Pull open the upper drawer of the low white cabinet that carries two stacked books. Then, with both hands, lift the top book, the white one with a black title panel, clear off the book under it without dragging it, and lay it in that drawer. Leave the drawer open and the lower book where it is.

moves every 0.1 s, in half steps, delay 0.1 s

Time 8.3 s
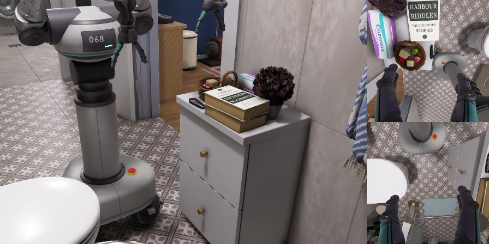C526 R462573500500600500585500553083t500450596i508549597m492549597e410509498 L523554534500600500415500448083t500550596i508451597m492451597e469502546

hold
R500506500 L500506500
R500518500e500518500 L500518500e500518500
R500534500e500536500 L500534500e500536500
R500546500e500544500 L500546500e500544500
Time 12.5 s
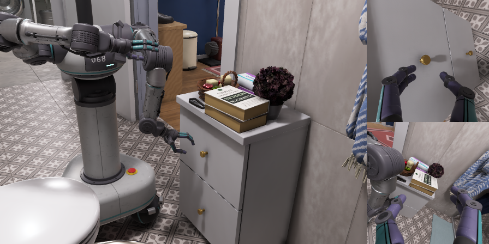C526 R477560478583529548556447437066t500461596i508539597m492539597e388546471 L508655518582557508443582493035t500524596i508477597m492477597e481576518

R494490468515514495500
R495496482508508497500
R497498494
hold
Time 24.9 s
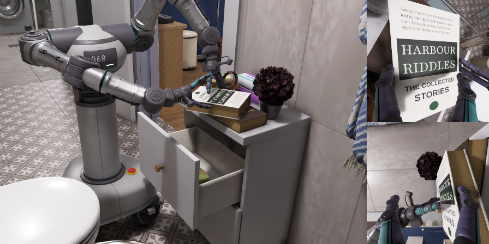C526 R521594496591497541504600498083t500450596i508549597m492547598e430578490 L529600516517590460446474420083t500550596i508447595m492447595e486522548

R505510512m500486503 Li500513505
Rm500491502 Li500515506m500515506
Rm500494501 Li500517506m500517506
Rm500497501 Li500518507m500518507
R503500511m500499501 L497502497i500520507m500519507
R502500510m500500501 L500502506i500521507m500520507
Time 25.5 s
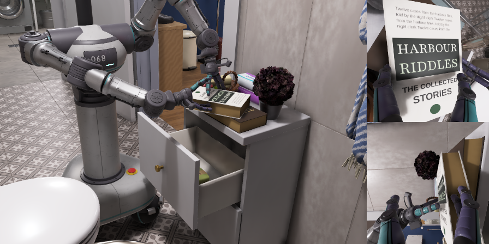C526 R521595496591498541503600498083t500450596i508549597m492541599e430579491 L528601516518590461447475419083t500550596i508445594m492445594e486522548

R500500508m500502500 L503502511i500521507m500521506
R499500501m500504499 L503498511i500519505m500519505
R497498494t500501500i500498500m500504498 L500492506i500516504
R493498481t500505500i500495500m500502497 L498476496m500511503
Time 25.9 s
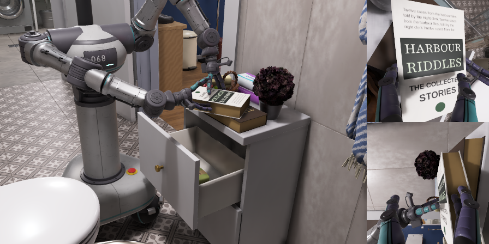C526 R521595496591497542504600499083t500451596i508549597m492542600e430579491 L529601518517590460447475419082t500550596i508456599m492457599e487522550

R490498469t500508500i500492500m500497498 L492464490t500498500i500502500m500501500
R493498478501500499500i500496500m500499499 L475468491501504496500t500495500i500492497m500492497
R497498492i500496499m500498499 L456480495507508490500t500488503i500499499m500499499
Rt500502500i500496500m500497500 L442492499511512485500t500469502i500517500m500518500
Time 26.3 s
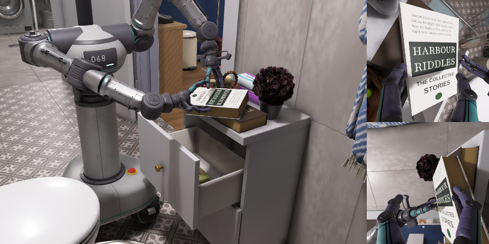C526 R519595491591496542504600499073t500458597i508542597m492541597e430580491 L527595517518590460446475420076t500548596i508461600m492461600e481519549

Rt500502500 L436500502513514480500t500500499i500496498m500495498
Rt500503501i500497501 L439506502514512475500t500502499i500496499m500496499
Rt500518501i500485501m500486501 L445510501516512474500t500515497i500488497m500488497
Rt500500499i500500499m500500499 L453512501517512472500
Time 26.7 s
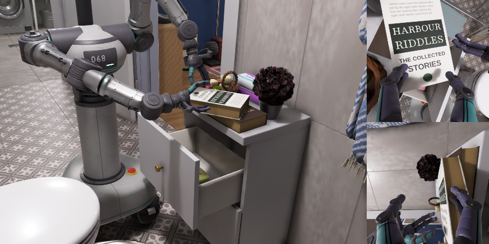C526 R519595491591496542505600500067t500460597i508538597m492539597e430580491 L514595517528590467436492424064t500537598i508462599m492462599e468516549

Rt500508500i500493500m500493500 L465512500517510472500
Rt500492498i500507499m500506499 L473512500517510472500m500498499
Rt500495499 L482512500516510471500
L487512499517508469500
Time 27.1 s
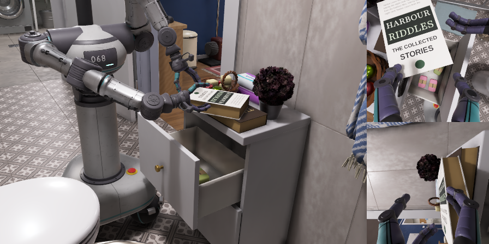C526 R519595491591496542504600500055t500467597i508533597m492533597e430580491 L506598517544586475431515430076t500544596i508456597m492457597e458517546

L491514498517508469500e473520476
L494512497516508471500e495514482
L497512503516508471500e500512482
L499512501516510471500e505514477
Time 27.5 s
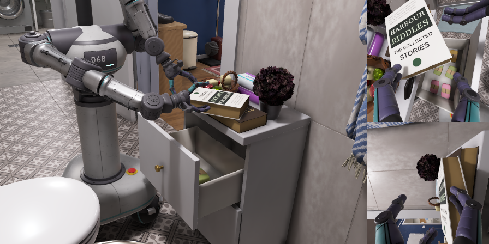C526 R519595491591496542504600500065t500462596i508538597m492538597e430580490 L504600517561577482433539437077t500544596i508456597m492456597e453521541

L500512503516510471500e509518475
L502510504516510471500e511518475
L502510504516510471500e514522472
L503510503516510471500e516524471
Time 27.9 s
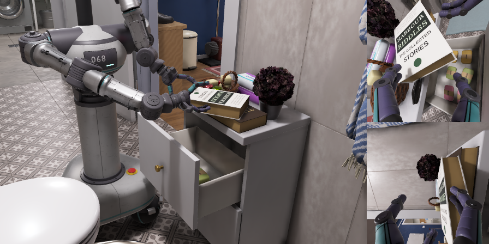C526 R519595491591496542504600500066t500461596i508538597m492538597e430580491 L505603517576563486440561448077t500544596i508456597m492456597e455524536

L502508504516512471500e516528471
L503508506516512471500e517530469
R499500501 L503510506516512471500t500497500i500502500m500502500e517534469
R493506505500498500500 L502510507516514471500t500495500i500505500m500505500e518536471
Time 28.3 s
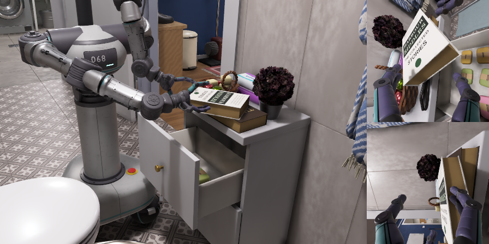C526 R519595491591496542504600500066t500461596i508538597m492538597e430580490 L506605518588545485453580463077t500544596i508456597m492456597e459532528

R486512512500494500500 L500508508516514471500i500505500m500505500e518538471
R478516518499492501500 L502506507517514472500t500496501i500504501m500504501e517540472
R471522523500490503500 L503506508517514472500t500480500i500516501m500515501e516542474
R469524526500490503500 L502508510516514474500t500501500i500501500m500501500e517546475
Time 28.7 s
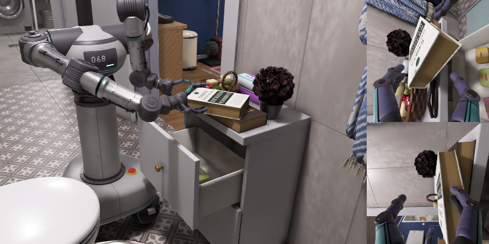C526 R516597493589497545504600500066t500461596i508538597m492538597e428579487 L506606520594530481466591476068t500540596i508461597m492461597e462538524

R466524529500488503500 L500508508516514474500t500495500i500505500m500506500e516548477
R466524529501488501500 L499506510516514474500t500509499i500493499m500494499e513548480
R467526527501488501500 L501506511516514474500e513548482
R473526533500490503500 L502504510514514475500e512546487
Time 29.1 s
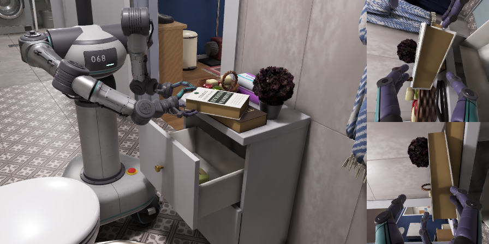C526 R509603499585498552502600500066t500461596i508538597m492538597e422580482 L506607522595513473484598491056t500534597i508466597m492467597e466548519

R482524535500490503500 L505504507513512480500e514538491
R500514533 L520502499508506488500e528518499
R517506529 L536500490e540498506
R522502523 L535500488e537492509
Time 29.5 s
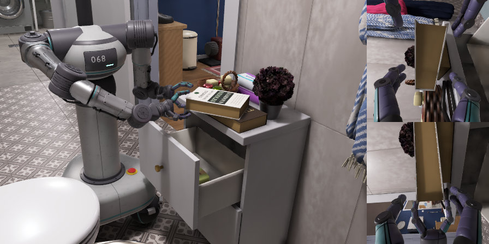C526 R506607506582499558501600501066t500461596i508538597m492538597e421582482 L508608522594502466498600501065t500539596i508462597m492462597e470555517

R518500516 L525500490e530492508
L512498495
R503500503
hold
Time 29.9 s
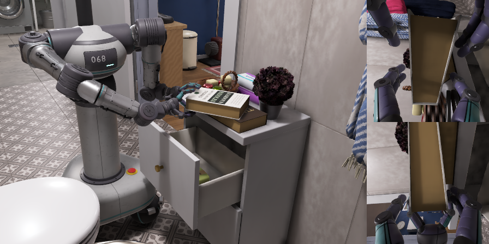C526 R509608510582499558501600501066t500461596i508538597m492538597e425583485 L514608520594502466498600501066t500539596i508462597m492462597e476554518

hold
R500500494t500503500i500498500m500499500 L500498500500502500500t500498500i500501500m500501500
R498500490500500497500t500507500i500496500m500497500 L501498499501502501500t500495500i500505500m500504500
Rt500522498i500484500m500484500 Lt500492500i500508500m500508500
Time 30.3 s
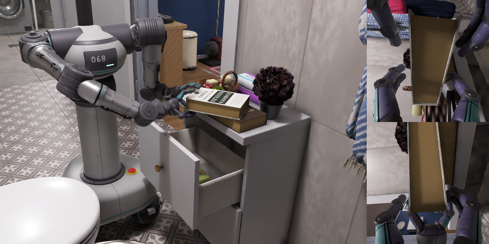C526 R509608509582499558501600501064t500463596i508537597m492538597e425583485 L514608520594502466498600501065t500538596i508462597m492462597e476554519

Rt500502500i500498500m500498500 Lt500490500i500511500m500511500
Rt500500499i500498500m500498500 Lt500492500i500512500m500512500
Rt500498501i500499500m500499500 Lt500494500i500512500m500512500
Rt500505500i500493500m500493500 Lt500496500i500512500m500512500
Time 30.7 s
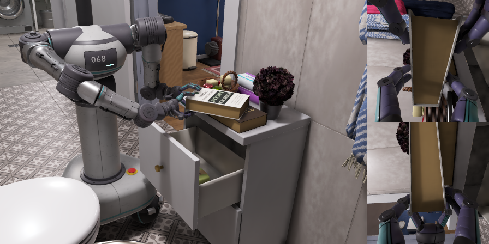C526 R509608508582498558502600501050t500470596i508531597m492532597e425583485 L514608520594503465497600501043t500528596i508474597m492474597e476554519

Rt500508500i500490500m500490500 Lt500495500i500508500m500508500
Rt500509500i500488500m500489500 Lt500494500i500499500m500499500
Rt500510500i500488500m500488500 Lt500492498i500507498m500507498
Rt500513497i500490498m500491498 Lt500475490i500522492m500522492
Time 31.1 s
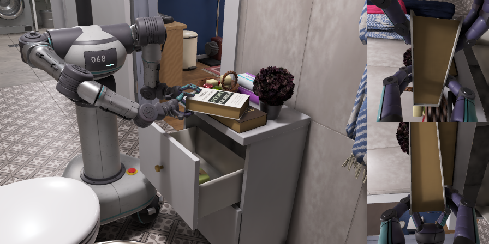C526 R509608508582498558502600501037t500476596i508524597m492524597e425583485 L514608520594503465497600501038t500525597i508476597m492476598e476554519

R500498500t500529486i500478492m500478492 Lt500464478i500534484m500534484
Rt500539472i500467484m500467484 Lt500462474i500536481m500536481
R500498500t500538471i500466483m500466483 Lt500462473i500536481m500536481
R497492497t500539471i500464482m500464482 L497494500499500501500
R494486497t500538471i500464481 L496486499
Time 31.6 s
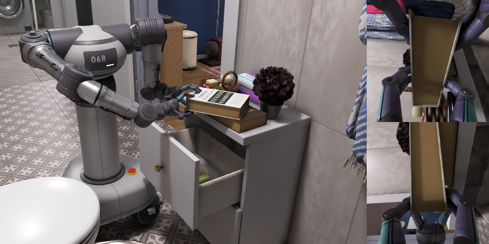C526 R509607508582498558502600501033t500479596i508524597m492524597e424583485 L514608520594503465497600501033t500522595i508478597m492478597e476553519

R493484496 L493484496499502501500i500536481
R490484493499502501500 L488484495e506482508
R482482490497504500500 L484484491499504501500e515480511
R474478487496504502500 L477482487494504503500e503478508
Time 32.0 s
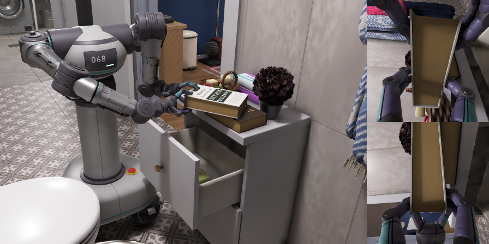C526 R507604507583500556500600500033t500479596i508524597m492523597e421580481 L512604519593504464496600500033t500523595i508479597m492479597e477549520

R462476482494506503500 L466480480493506505500e486476506
R452476476493508505500 L456478474493508505500
R445476469493510505500 L450480469493512507500
R443478467493514507500 L447484466493514510500
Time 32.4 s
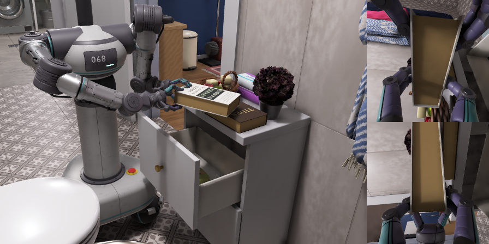C526 R497600502586506551495600495033t500479596i508524597m492523597e410574473 L503600513590507458491599496033t500523595i508479597m492479597e473543522

R449488470496516510500 L454492467498516511500
R459498474501518511500 L466502472499518513500
R474506482502516510500 L481510480501516511500e506498503
R487510488502512507500 L492512488503512508500e517502502
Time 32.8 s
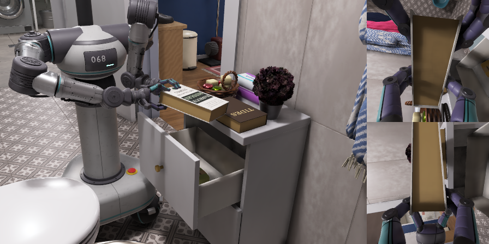C526 R488599496590515540486599496033t500479596i508524597m492523597e398575468 L495601507584514447482598497033t500523595i508479597m492479597e471541523

R494506495502506504500 L497508494503508506500
R499502499 L500502500
R500498500
hold
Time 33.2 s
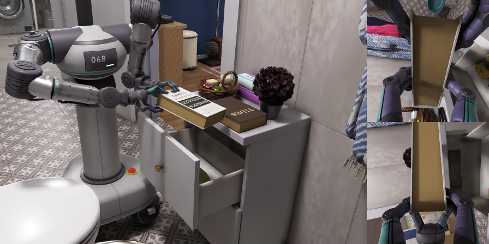C526 R488600495591517538483598497033t500479596i508524597m492523597e397576468 L495602506582517445479598499033t500523595i508479597m492479597e472541523

R500500500 L500500500
R501506499499504501500 L503508497499504504500
R501512499498510509500 L504516496499510510500
R506518500496512513500 L510524498497512516500
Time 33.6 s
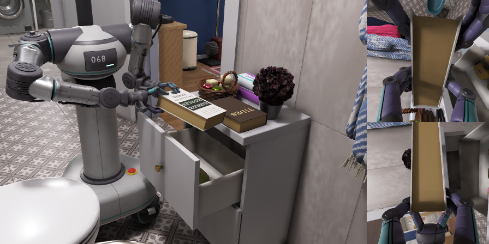C526 R488602495592520534479598497033t500479596i508524597m492523597e396579468 L495604505579519442476597499033t500523595i508479597m492479597e473542523

R510522501494512516500 L515530498493512520500
R516522503490512520500 L520532499491512522500
R522522506488512522500 L523534502490510523500
R525522509488510522500 L524534506489508525500
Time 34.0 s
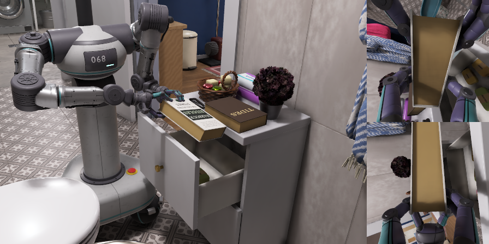C526 R491607496590536524464593494033t500479596i508524597m492523597e400586470 L499611505570528434460592496033t500523595i508479597m492479597e480546523

R525524511488508522500 L525536509489508525500
R523526513487506523500 L523540510487506523500
R523532516487504523500 L522544512487504523500
R524536519487500523500 L518550516489502525500
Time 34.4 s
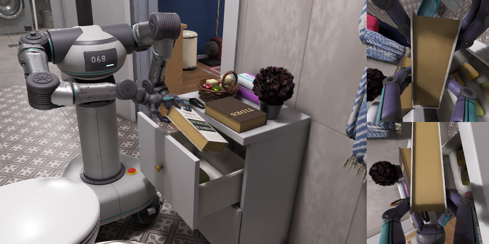C526 R497614498582554516447584488033t500479596i508524597m492523597e409585474 L504620507561533428444582490033t500523595i508479597m492479597e489553524

R521542522488498522500 L515554519489500525500
R515542522488498519500 L511554521488498522500
R512540522488498516500 L508550521490498518500
R508534518489498512500 L505542518492498512500
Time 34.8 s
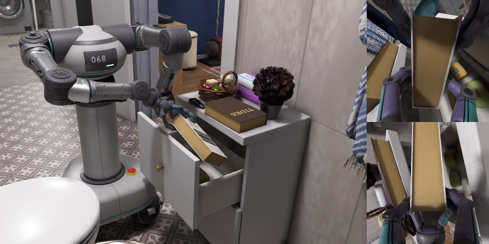C526 R500623502573567512436574482033t500479596i508524597m492523597e416585478 L506631510556536426432572484033t500523595i508479597m492479597e495562525

R504526514493496507500 L502532513495498509500
R500512508 L502516507497498506500
L500504503
hold
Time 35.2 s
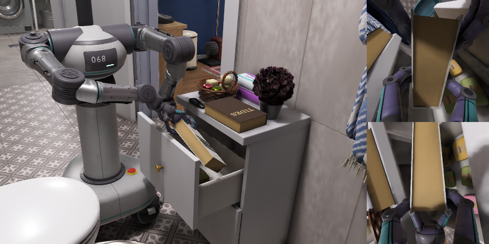C526 R501628505569571511432570478033t500479596i508524597m492523597e420586482 L507636513555537425428567480033t500523595i508479597m492479596e498570527

hold
R502508504497498503500 L500512503497500503500
R502520510496498504500 L500524508496498504500
R504528514495496506500 L504532514496496507500
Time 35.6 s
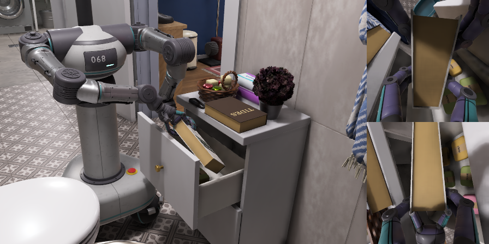C526 R502630505568573510431568477033t500479596i508524597m492523597e421586482 L507638513555537425428566479033t500523595i508479597m492479596e498571527

R505532515495496506500 L502536515495496509500
R508536518495496509500 L504542517495498509500
R508536518495496509500 L507542517495498509500
R508536518495496506500 L508542515495496509500
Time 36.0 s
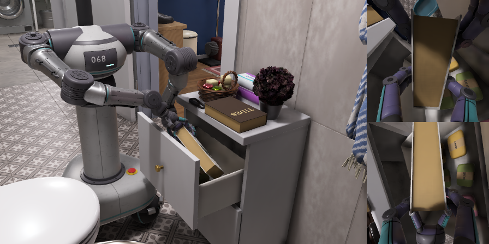C526 R503639509562578509427562472033t500479596i508524597m492523597e426589489 L508648517554538425424560475033t500523595i508479597m492479596e500582530

R509534517496498504500 L508540515496496507500
R511530515497498503500 L509534514
R511526512497498500500 L512528511499500501500
R509518508497498500500 L510520507499500501500
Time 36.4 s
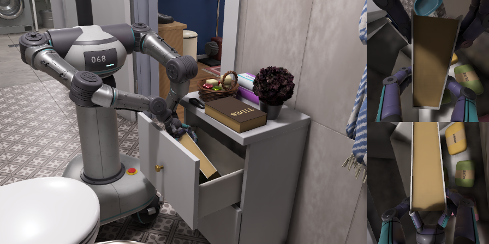C526 R505645512560580509425559470033t500479596i508524597m492523597e429592494 L509655520554538425422557472033t500523595i508479597m492479596e500587533

R507512504t500532482i500470488m500471489 L506514505
R503506500t500513496i500489498m500489498
R501502499t500499500i500500501m500500501
Ri500501500m500501500 L499500501
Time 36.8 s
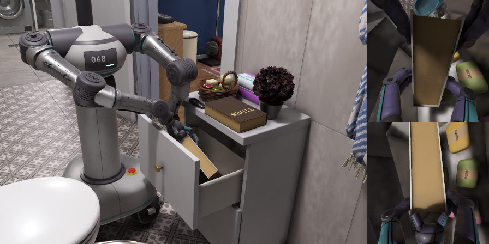C526 R506648513559580508425559469037t500477596i508525597m492525597e430593498 L511657521555538425422556472033t500523595i508479597m492479596e501590534

Ri500501500
Rt500500499m500500499
Rt500498500i500502500m500502500
Rt500492500i500506500m500506500
Rt500489500i500509499m500509499
Rt500491500i500506499m500506499
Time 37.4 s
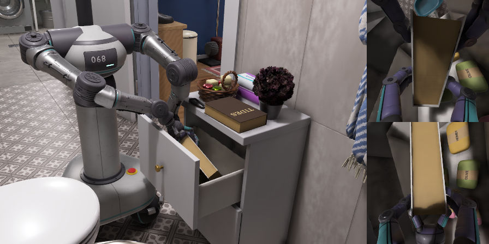C526 R507648513560580508425559469046t500472596i508529597m492529597e430593498 L511657521555538425422556472033t500523595i508479597m492479596e501591534

hold
Rt500499500 Lt500461475
R497498500
R491488498
R486474495
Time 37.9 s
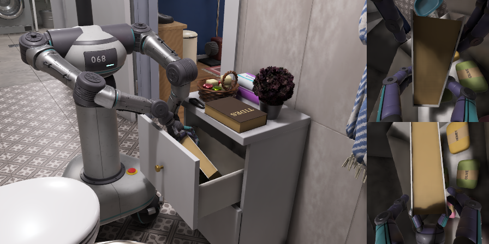C526 R506648513560580508425559469057t500466596i508534596m492534596e430593498 L511657521555538425422556472033t500523595i508479596m492479596e501591534

R482460490
R482450484e481478461 Lt500463478i500533483m500533483
R489444476503500500500 L497500497505504494500t500466483i500530486m500531486
R497442470504502498500 L494502495512508487500t500468485i500528487m500528487
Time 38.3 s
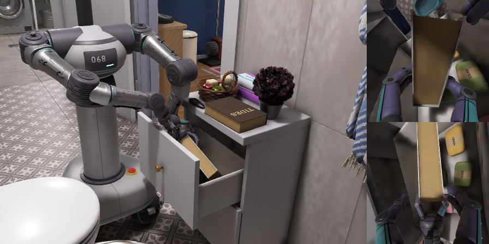C526 R503640511560580508425559469056t500466596i508534596m492534596e427589490 L511657521555538425422556472033t500523595i508479596m492479596e501591534

R497442465504502496500 L491502495516510482500t500470487i500527489m500527489
R494444459505502494500 L491502495519512479500t500471488i500525490m500525490
R485448457507502493500 L491502495520514478500
R479454457507502493500 L490502493521514476500i500524491m500524491
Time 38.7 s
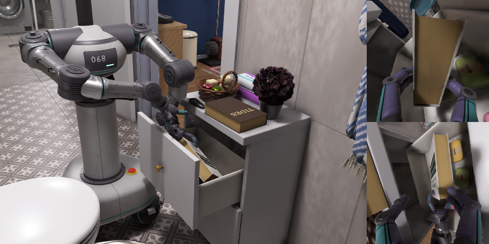C526 R502626502562577510427563473056t500466596i508534596m492534596e421582482 L509658520554539426431571486034t500525595i508479596m492479596e497591531

R477460457505502494500 L490502493521512476500
R477464460504502496500 L491502495520512478500
R480472468504502498500 L491502495520514478500
R485480478 L491502495520514478500
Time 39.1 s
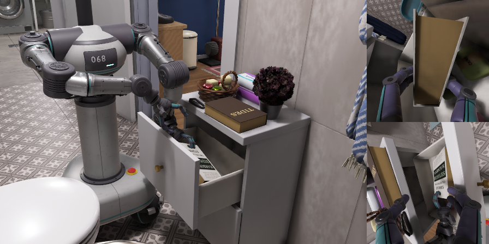C526 R497618493566574512429567477056t500466596i508534596m492534596e414578476 L507659518555541427444583505034t500525596i508480596m492479596e492591527

R492490488501500499500 L493502496522514479500
L494504497522514479500
L496502496522514479500
L494502495522514482500
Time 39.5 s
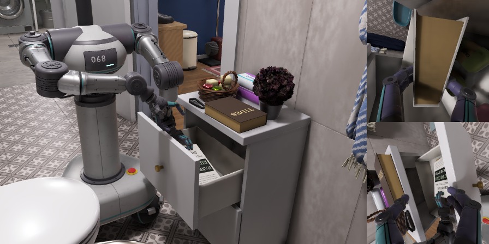C526 R495616491566574513429567478056t500466596i508534596m492534596e413578475 L505660517554543428461589524034t500525596i508480596m492479596e488591525

L496502496519512485500
L497500497515508486500e480498490
L499498499510504492500
hold
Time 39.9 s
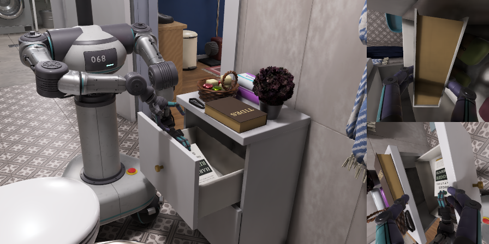C526 R495616491566574513429567478056t500466596i508534596m492534596e413578475 L505660516553546429473589537034t500525596i508480596m492479596e484590523

hold
L499506504501500501500t500476492i500519494m500519494
L496512507503500503500t500491499i500507499m500507499
L496516510506500505500t500501500i500500501m500500501
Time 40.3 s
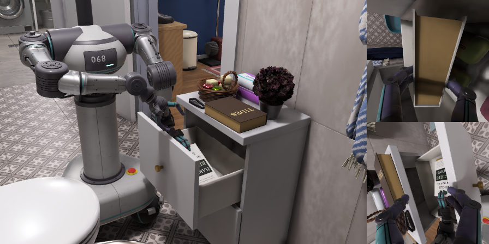C526 R495616491566574513429567478056t500466596i508534596m492534596e413578475 L505661517553547430474588539035t500525596i508479596m492479596e484591523

L496520510507498507500i500499500m500499500
L496522510510498507500
L498520509512498508500t500498500i500499500m500499500
L499520507510498509500t500500499i500498500m500498500
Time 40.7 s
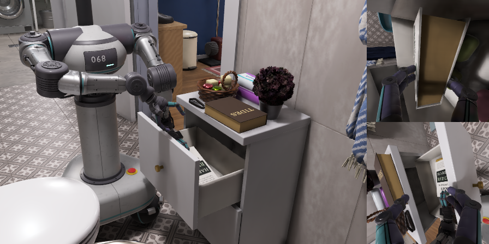C526 R495616491566574513429567478056t500466596i508534596m492534596e413578475 L504665519552553433470585544041t500529596i508477597m492477597e484593524

L500518503509498508500i500497500m500497500
L500516503509500508500t500503500i500492500m500492500
L501514501509500508500t500500501i500494500m500494500
L501514501507498507500t500503501i500493500m500493500
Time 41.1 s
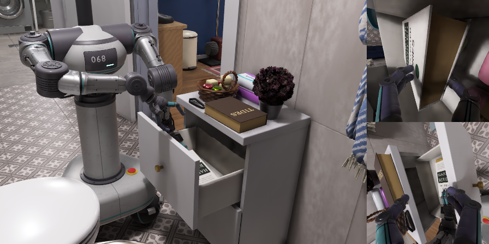C526 R495616491566574513429567478056t500466596i508534596m492534596e413578475 L504669520550559437465580548048t500532595i508473597m492473597e485593524

L503512500506498505500i500498500m500498500
L503510500506500505500t500503500i500496500m500496500
L503510500506500505500t500501500i500499500m500499500
L503510500504500504500t500503500i500495500m500495500
